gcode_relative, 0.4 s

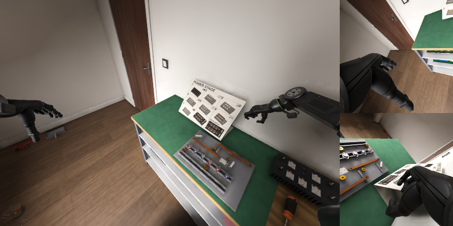R 519 -515 223, 0 0 -100, 61 79 -1, 20, tips 14 17 91, 14 63 91, 5 37 62, -9 34 55, -18 33 50. L 426 332 402, 0 0 -100, -100 0 0, 81, tips 13 10 103, 18 -89 104, 3 -90 105, -11 -90 102, -24 -88 86. Base. Camera 140 -10 661, 75 -10 -65, -13 -99 0

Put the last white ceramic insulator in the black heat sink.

T1 G91 G1 X-0.3 Y0.4 Z0.4 A0.0 B0.0 C0.0 S20.2
T2 G91 G1 X-0.3 Y0.7 Z0.0
M100 (base) 61.7 43.8 -0.1
